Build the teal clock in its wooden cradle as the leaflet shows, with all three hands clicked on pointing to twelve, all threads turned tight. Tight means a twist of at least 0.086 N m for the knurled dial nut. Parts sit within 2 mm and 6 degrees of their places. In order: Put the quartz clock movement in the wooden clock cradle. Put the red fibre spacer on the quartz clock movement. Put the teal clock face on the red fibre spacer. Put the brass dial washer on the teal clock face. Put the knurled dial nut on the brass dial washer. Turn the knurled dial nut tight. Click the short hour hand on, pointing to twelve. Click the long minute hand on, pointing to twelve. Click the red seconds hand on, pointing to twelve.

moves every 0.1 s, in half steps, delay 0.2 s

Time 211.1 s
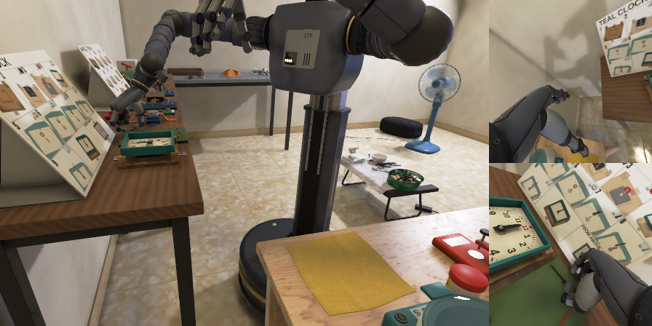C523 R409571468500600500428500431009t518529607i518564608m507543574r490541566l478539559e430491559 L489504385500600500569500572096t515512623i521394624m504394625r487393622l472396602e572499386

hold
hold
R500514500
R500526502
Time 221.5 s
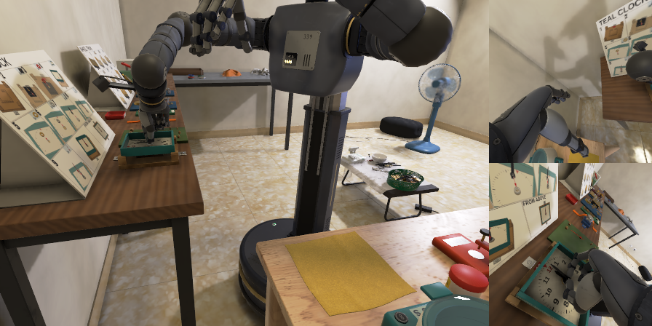C523 R436567437500600500469500595000t518536607i523554608m507545564r490543557l479540555e451496487 L489504385500600500569500572096t515512623i521394624m504394625r487393622l472396602e572499386

R500508500
R500512500
R500514500
R500516500
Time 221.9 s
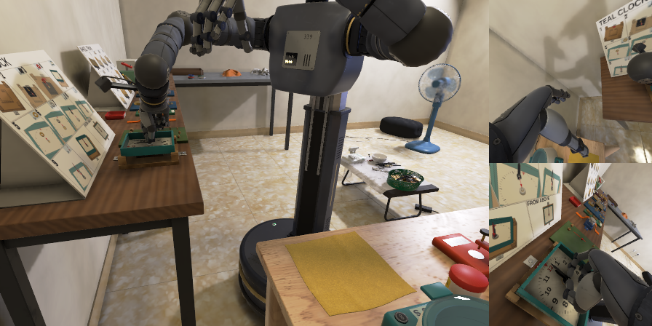C523 R435567437499600500466500594000t518536607i523554608m507545564r490543557l479540555e451495488 L489504385500600500569500572096t515512623i521394624m504394625r487393622l472396602e572499386

R500518500l500499501
hold
Rl500499501
R502510500l501499501
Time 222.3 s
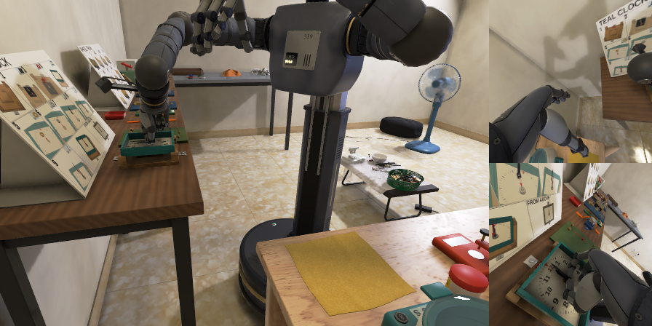C523 R435568437499600500466500594000t518535606i523554608m507545564r490543557l479539556e451496488 L489504385500600500569500572096t515512623i521394624m504394625r487393622l472396602e572499386

R502506500t501507497i499493496
R502502500t500507497l501499501
R500498500
hold
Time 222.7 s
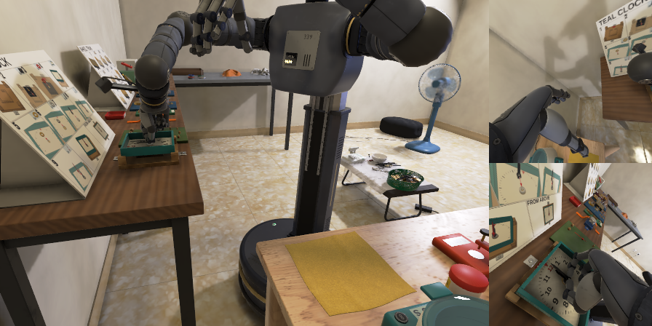C523 R436567437500600500466500594000t518535606i524554608m507545564r490543557l479538557e450496488 L489504385500600500569500572096t515512623i521394624m504394625r487393622l472396602e572499386

Rl501499501
hold
Rl501499501
Rt500505497i498495497
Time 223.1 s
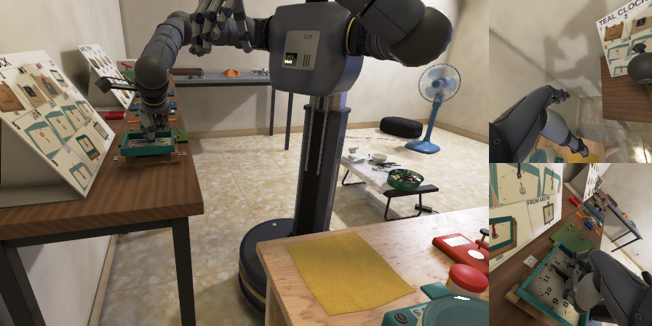C523 R435567437500600500466500594000t518535607i524554608m507545564r490543556l480536558e450496488 L489504385500600500569500572096t515512623i521394624m504394625r487393622l472396602e572499386

Rt500502499i499498499
Rt500499500i500501500l500501499
Rt500498500i501502500
Rt500496501i501504500
Rt500495500i500508500m500499503r500499502l500501501
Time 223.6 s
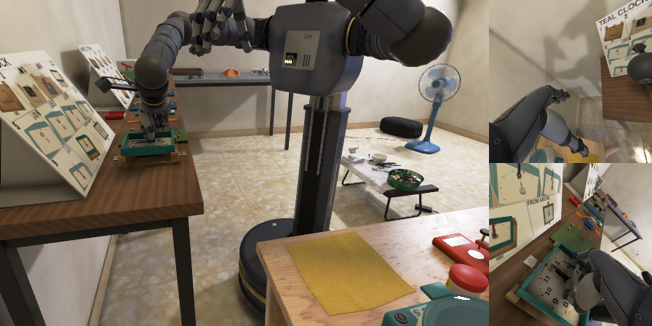C523 R435567437500600500466500594000t518535606i524554608m507545564r490543556l480537558e450496488 L489504385500600500569500572096t515512623i521394624m504394625r487393622l472396602e572499386

Rt500497500i497507500m500499506r500500504
Ri496505500m499500506r500499504l500501502
R500496500i496502500m499500506l500501501
R500482500i497500500m500500505r500497504
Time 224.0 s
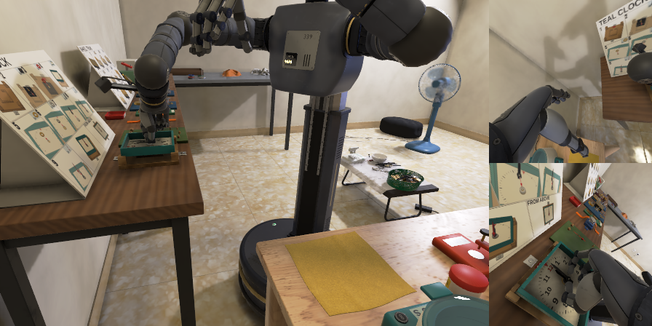C523 R436567437500600500466500594007t518531607i523562608m507544567r490542558l479537558e451496488 L489504385500600500569500572096t515512623i521394624m504394625r487393622l472396602e572499386

R499468506i498500500r500498504
R496464524500498500500
R488470547i499500500r500500502l500501500
R480484575500496500500e458450567
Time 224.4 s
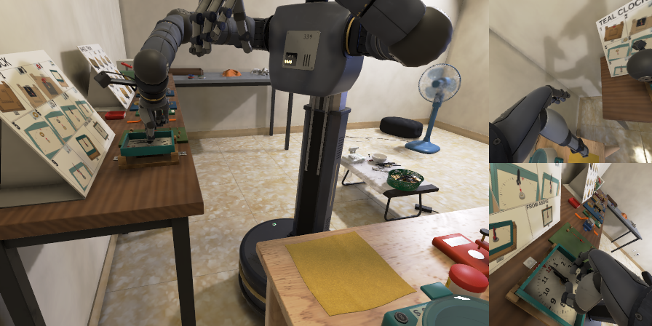C523 R435563438500600500466500594008t518530607i519563608m507544574r491540564l479538559e448492491 L489504385500600500569500572096t515512623i521394624m504394625r487393622l472396602e572499386

R474496598r500500502e453452582
R473500608500496498500e452464594
R472500610500496498500e455478601
R473504608500496500500
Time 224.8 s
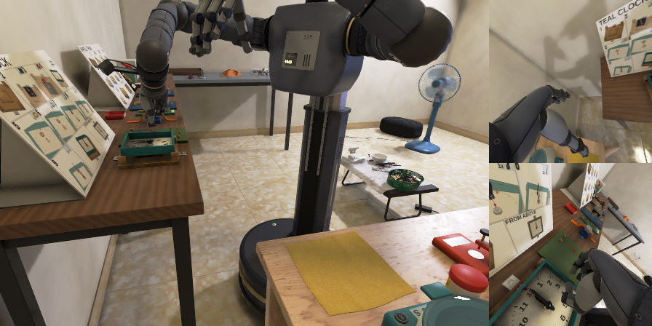C523 R431560455499600500463500593008t518530607i518563608m507544574r491540566l479539559e438483508 L489504385500600500569500572096t515512623i521394624m504394625r487393622l472396602e572499386

R473514604502496500500
R479530586502496498500
R482542565e483526557
R491544537502498500500
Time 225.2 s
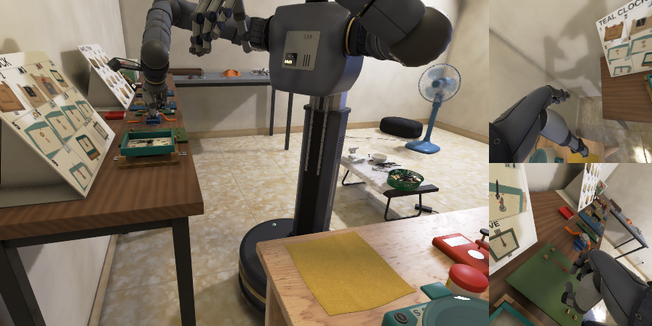C523 R425562478500600500460500592008t518530607i518563608m507544574r491540566l479539559e431482528 L489504385500600500569500572096t515512623i521394624m504394625r487393622l472396602e572499386

R497536514
R500520500
hold
hold
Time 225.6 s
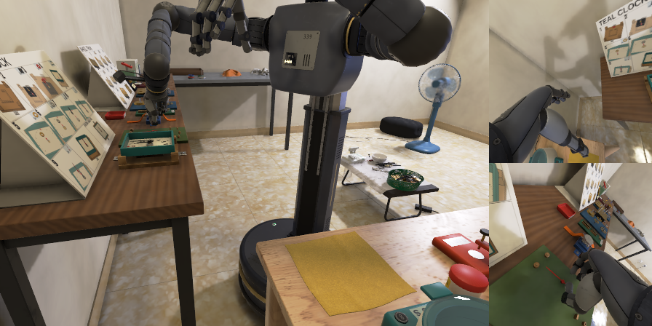C523 R423570485500600500458500591008t518530607i518563608m507544574r491540566l479539559e430486531 L489504385500600500569500572096t515512623i521394624m504394625r487393622l472396602e572499386

hold
R500514500
R500526498500498500500
R500526498
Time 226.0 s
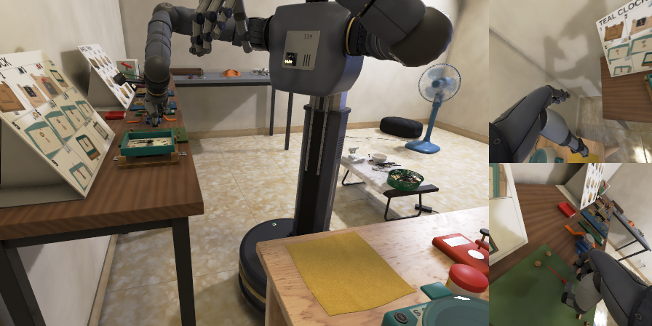C523 R423571485500600500459500591008t518530607i518563608m507544574r491540566l479539559e430487531 L489504385500600500569500572096t515512623i521394624m504394625r487393622l472396602e572499386

R500518500
hold
hold
hold
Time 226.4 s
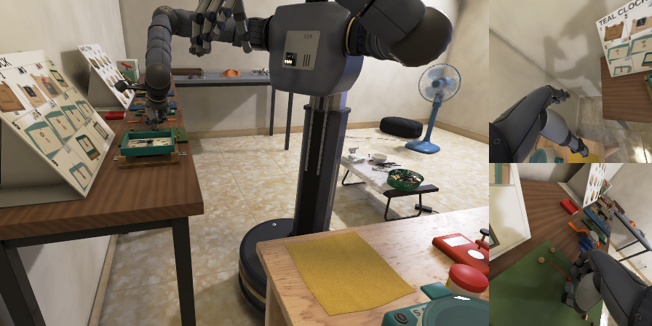C523 R423576484500600500458500591008t518530607i518563608m507544574r491540566l479539559e430489530 L489504385500600500569500572096t515512623i521394624m504394625r487393622l472396602e572499386

hold
Rt500505500i500495500
hold
Ri501495500
Rt500502500i501495500
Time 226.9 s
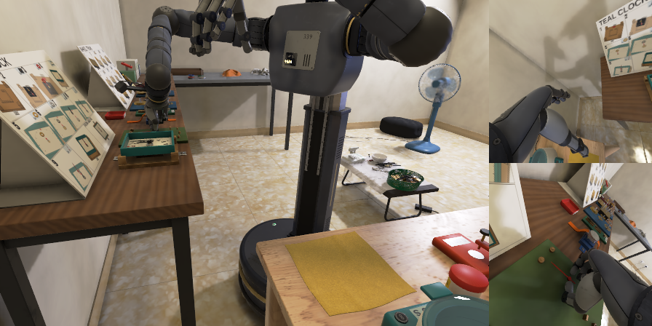C523 R423576484500600500458500591004t518533607i518561608m507544574r491540566l479539559e430489530 L489504385500600500569500572096t515512623i521394624m504394625r487393622l472396602e572499386

Ri501495500
Rt500502500i500495500
Rt500503500i500496500
Rt500500499i500498499r500500499
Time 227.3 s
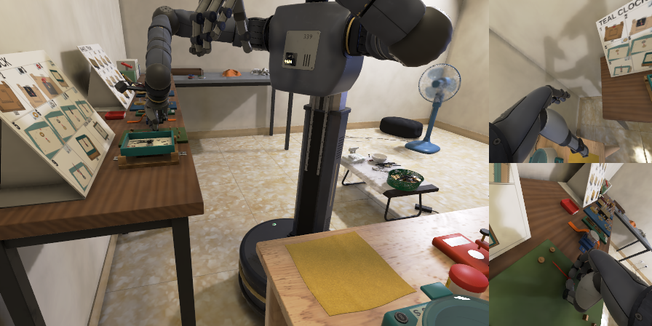C523 R423576485500600500458500591000t517536607i519555608m507544574r491540566l479539559e430489530 L489504385500600500569500572096t515512623i521394624m504394625r487393622l472396602e572499386

Rt501502497i501497497m500500498r500501498l500500499
Rm500500497r500500497l500500498
R500496500t501505498i501495498m500500497r500500497l500500497
R500484500t500506498m500500497r500500497
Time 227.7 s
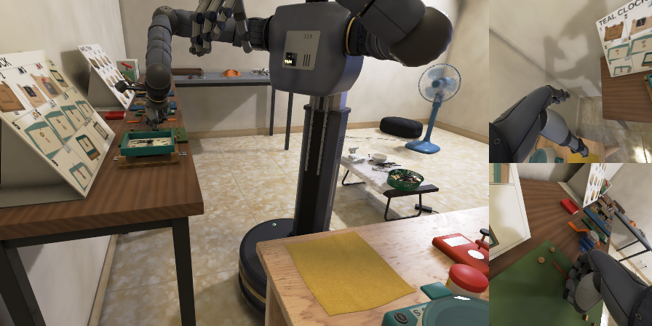C523 R423576485500600500458500591000t518536606i519553607m507544572r491540564l479539558e430489530 L489504385500600500569500572096t515512623i521394624m504394625r487393622l472396602e572499386

R500474500i501494498m500500497l501501498
R500470500t500507497i501494496m500500497r499501498l501501498
R500472500i501493495m500500497r499501498l500501498
R500476500t501508496i502492495r500501498l500500498
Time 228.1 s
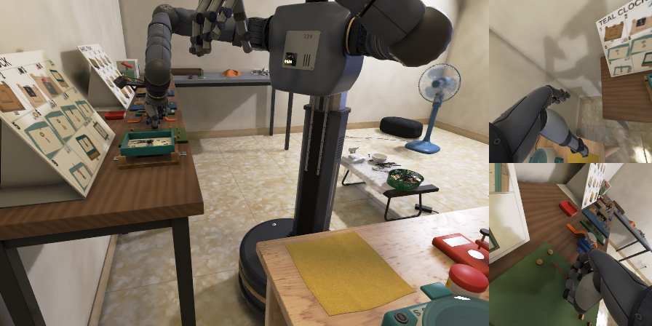C523 R423571484500600500458500591000t518536606i519553609m507544568r490540561l479540555e430487531 L489504385500600500569500572096t515512623i521394624m504394625r487393622l472396602e572499386

R500482500t501509496m500501498r500501498l500501498
R502492500t501510495i501491494m500501498r500501498l500501498
hold
R500500500t501507497i499494497m500500498r500501498l500500499
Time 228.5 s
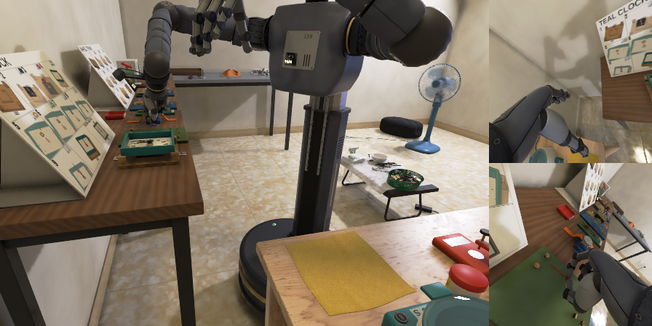C523 R423567484500600500458500591000t518540605i522549606m507545565r490542559l478541553e430485532 L489504385500600500569500572096t515512623i521394624m504394625r487393622l472396602e572499386

Rr500501498l500500499
Rt502508496i501493496
Rm500500499
hold
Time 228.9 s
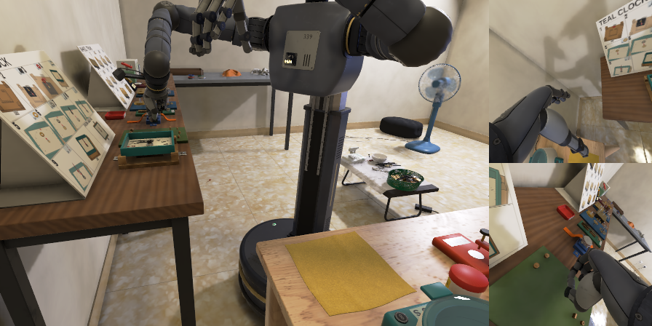C523 R423567484500600500458500591000t517540606i519550607m507545563r490543557l478541551e430485532 L489504385500600500569500572096t515512623i521394624m504394625r487393622l472396602e572499386

hold
Rt502505498i501496498m500501498r499501498l500501498
Rt501501500i500499500m500501499r499501499l500501499
Ri500500499m500500502r500500501l501500501
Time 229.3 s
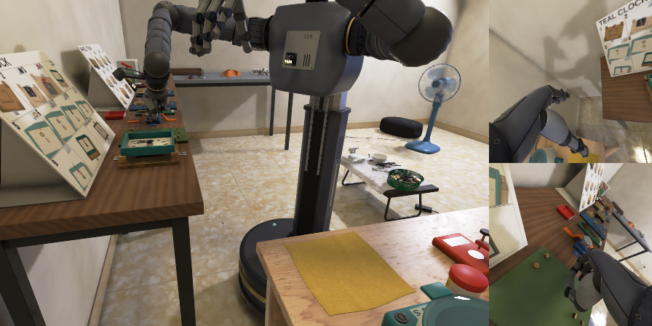C523 R423567484500600500458500591000t517540606i519550607m507545563r490543556l478542551e430485532 L489504385500600500569500572096t515512623i521394624m504394625r487393622l472396602e572499386

Rt501501499i500500499m500499504r500499503l501498503
Rm500499504r500498503l501498503
Rm500499503r500499503l501499502
Rm500499502l501500502
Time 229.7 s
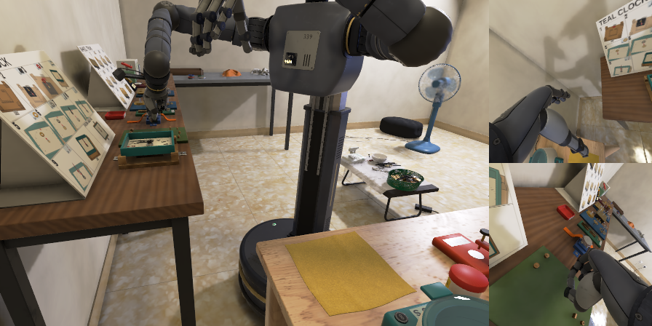C523 R423567484500600500458500591000t517539606i519551607m507545565r490542558l478541552e430485532 L489504385500600500569500572096t515512623i521394624m504394625r487393622l472396602e572499386

hold
Rm500500501l500500501
hold
Rt501500500i500501500m499500502r500499501
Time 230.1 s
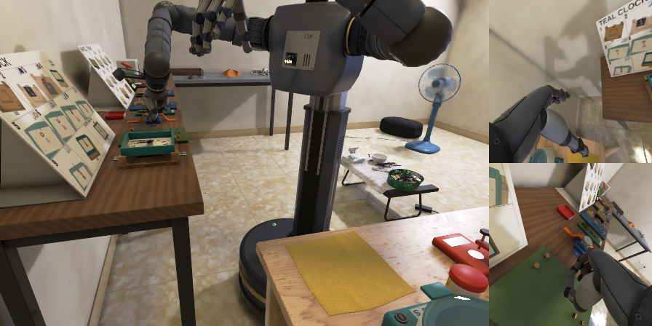C523 R423567484500600500458500591000t517539606i519551607m507544567r490542560l479540555e430485532 L489504385500600500569500572096t515512623i521394624m504394625r487393622l472396602e572499386

Rt500496501i499506501r500500502l500500502
Rt500492501i499511501m500500502r500500502
Rt500492501i499511501m500500502r500500502
Rt500495500i499507500m500500502r500500502l500500502
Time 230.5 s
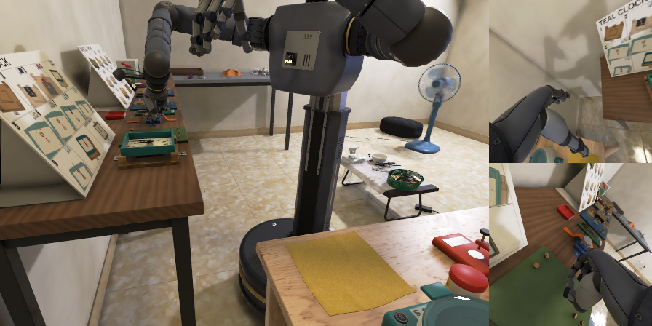C523 R423567484500600500458500591000t517535606i519557608m506544569r490542562l478540556e430485532 L489504385500600500569500572096t515512623i521394624m504394625r487393622l472396602e572499386

Rm500500504r500500502
R500504500m500500504r500500502
R500510500i500499500l501500501
R500514500r500499501
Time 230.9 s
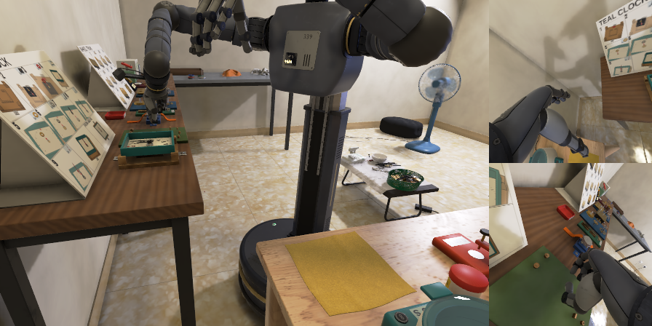C523 R423567484500600500458500591008t517531606i518564608m506543573r490541564l478540558e430485532 L489504385500600500569500572096t515512623i521394624m504394625r487393622l472396602e572499386

R500514500r500499501l500499501
R500510500l500499501
hold
hold
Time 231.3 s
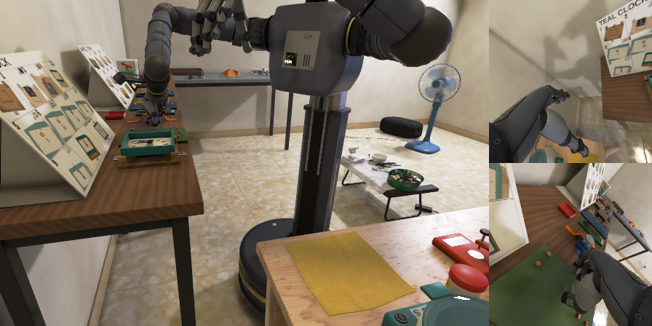C523 R423570484500600500458500591008t517531606i518563608m506543574r490541566l478540559e430486531 L489504385500600500569500572096t515512623i521394624m504394625r487393622l472396602e572499386

R502498502 L502500502
R500484500500502500500 L509500509
R500466500 L521500518e523488494
R502440500498502500500e501486506 L537498533e541476491
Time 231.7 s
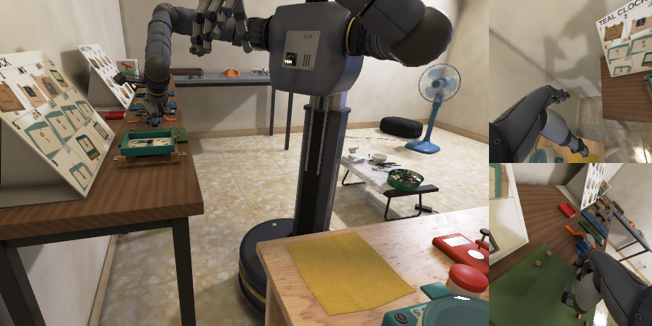C523 R423570485500600500458500591008t517530606i518563608m506543574r490540566l478539560e430487531 L489504385500600500569500572096t515512623i521394624m504394625r487393622l472396602e572499386

R506422499500504500500e505460516 L554498547e555468493
R517414491500504500500e510450503 L567498562e563462493
R534416481500504500500e513454491 L576498569e565458496
R553432466500504500500e519454469 L580498571e564452500
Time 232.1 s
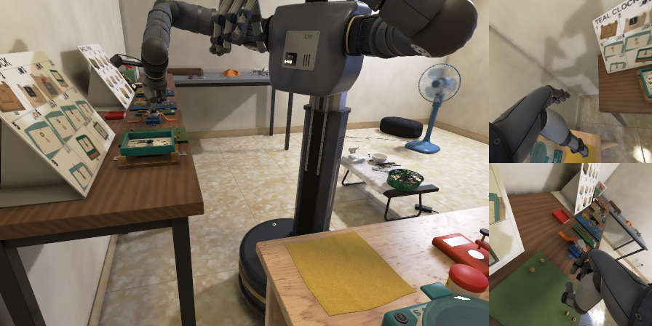C523 R424554484500600500460500592008t517530606i518563608m506543574r490540566l478539560e431479534 L500504395500600499569501572096t515512623i521394624m504394625r487393622l472396602e584493384

R566448459500504500500e524452452 L578500571e560456503
R566464459e522464450 L571500564e548466506
R557474465500502500500e522470456 L560500553e540468507
R540484475500502498500e521472464 L541500540e528476506
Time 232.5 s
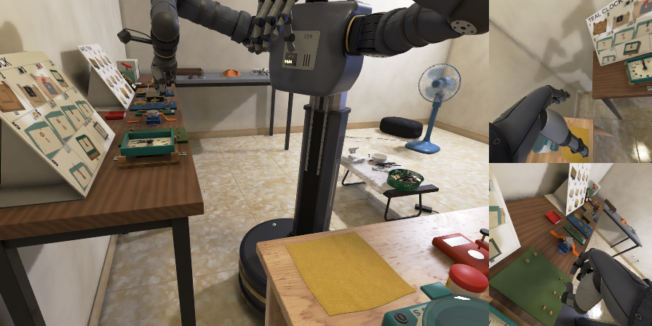C523 R436543477500600500463500593008t517530606i518563608m506543574r490540566l478539560e434471528 L515504409499600499569501572096t515512623i521394624m504394625r487393622l472396602e594486385

R525490484500502498500e518478475 L524500526e514488503
R513494493e509488489 L511498513
R504498498
hold
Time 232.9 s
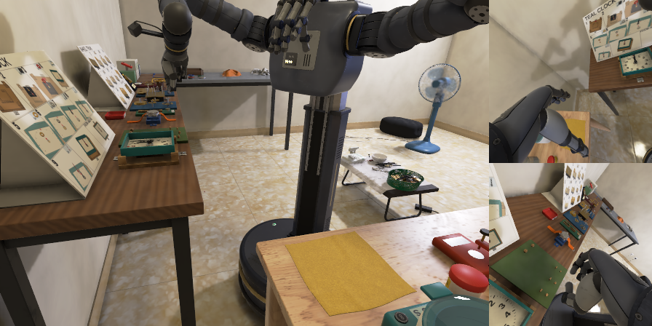C523 R444539472500600500464500593008t517530606i518563608m506543574r490540566l478539560e439465520 L523505416500600500569500572096t515512623i521394624m504394625r487393622l472396602e600481386

hold
L500500500
hold
B500500498
B500500494
B501500488
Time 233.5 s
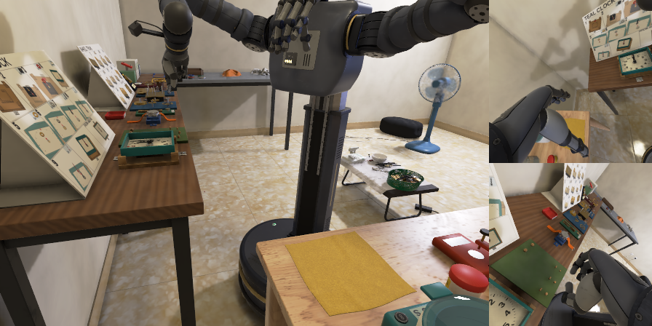C523 R444539472500600500464500593008t517530606i518563608m506543574r490540566l478539560e439465520 L523504416500600500569500572096t515512623i521394624m504394625r487393622l472396602e600481386

B501500483
B502500478
B502500474
B502500470
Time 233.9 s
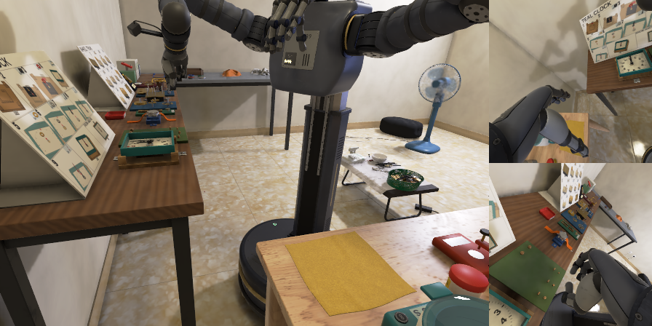C523 R442539475500600500467500594008t517530606i518563608m506543574r490540566l478539560e439465524 L520504417500600500572500570096t515512623i521394624m504394625r487393622l472396602e596481385

R500500502 L498500502 B502500466
B503500461
B503500456
B503500452
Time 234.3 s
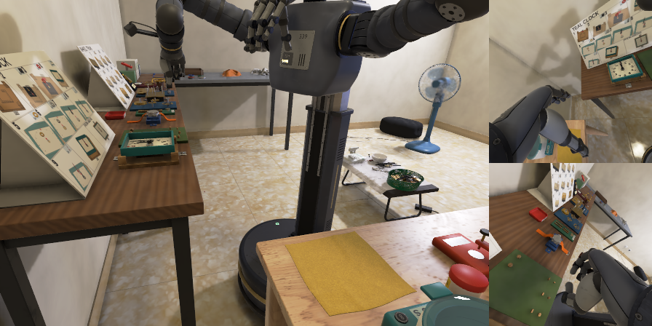C523 R439539486500600500475500597008t517530606i518563608m506543574r490540566l478539560e439465534 L510504421500600500578500563096t515512623i521394624m504394625r487393622l472396602e583481382

B504500449
R500500502500502500500 B504500446
B504500442
B504500438
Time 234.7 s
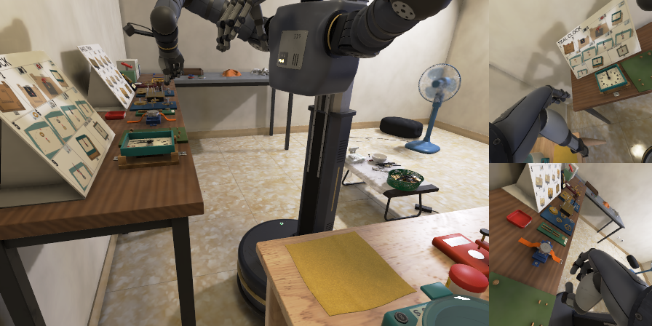C523 R434539505500600500491500600008t517530606i518563608m506543574r490540566l478539560e443465555 L494504430500600500587500550096t515512623i521394624m504394625r487393622l472396602e557481379

B505500434
B505500431
B505500428
B505500426
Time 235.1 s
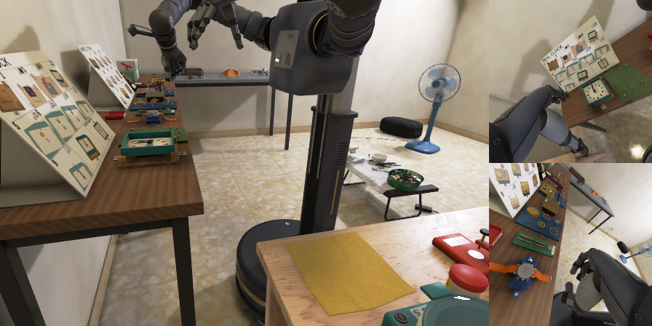C523 R432540526500600500509500600008t517530606i518563608m506543574r490540566l478539560e448465571 L479504441500600500594500535096t515512623i521394624m504394625r487393622l472396602e536481381

B505500424
B505500421
B506499419
L500500502 B506499417
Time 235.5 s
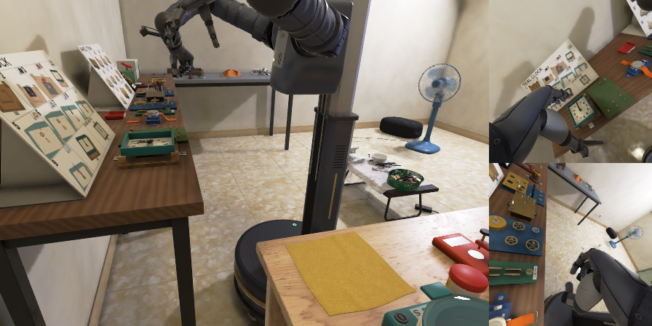C523 R436540557500600500533500594008t517530606i518563608m506543574r490540566l478539560e465465600 L461504463500600500599500511096t515512623i521394624m504394625r487393622l472396602e497481392

R500500502 B506499416
B506499414
L502498500 B506499413
B506499413
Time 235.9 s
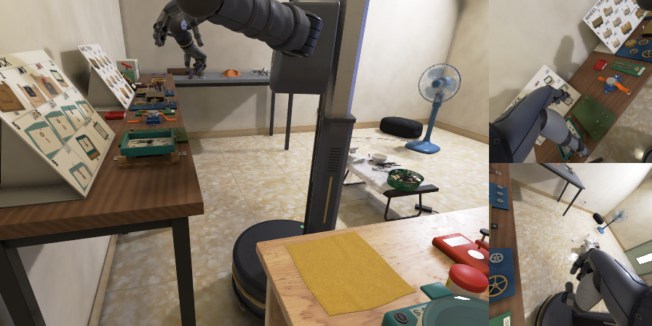C523 R448540586500600500555500583008t517530606i518563608m506543574r490540566l478539560e487465620 L448505489500600500599500486096t515512623i521394624m504394625r487393622l472396602e465481411

B506499413
B506499412
B506499412
B506499413
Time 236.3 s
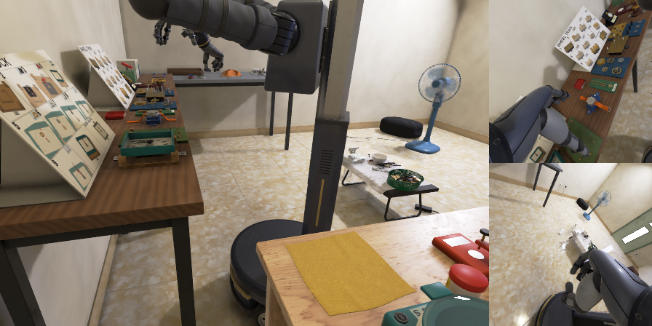C523 R467540612500600500575500566008t517530606i518563608m506543574r490540566l478539560e514465635 L443504518500600500592500460096t515512623i521394624m504394625r487393622l472396602e438481439

B506499413
B506499414
B506499415
B506499417
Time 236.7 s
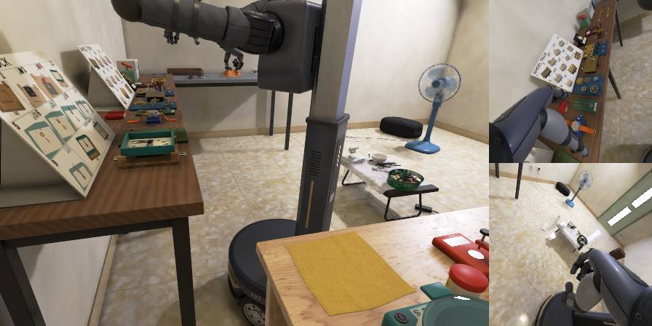C523 R490540630500600500588500547008t517530606i518563608m506543574r490540566l478539560e537465641 L444504545500600500580500440096t515512623i521394624m504394625r487393622l472396602e424481464

B505499418
B505499420
B505499422
B505499425
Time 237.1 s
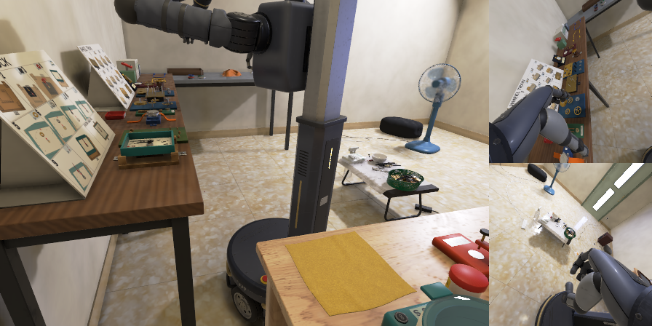C523 R518540644500600500597500523008t517530606i518563608m506543574r490540566l478539560e566465642 L452504572500600500563500422096t515512623i521394624m504394625r487393622l472396602e413481499

B505499427
B505499430
B504499433
B504499436
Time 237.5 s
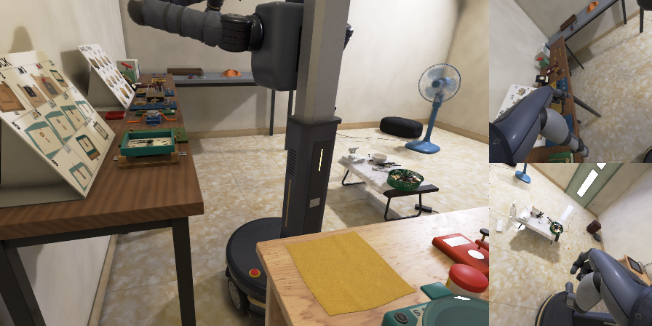C523 R549540649500600500600500498008t517530606i518563608m506543574r490540566l478539560e599465635 L468504597500600500541500409096t515512623i521394624m504394625r487393622l472396602e411481540

B504499439
B504499443
R498500500 B503499446
B503499450
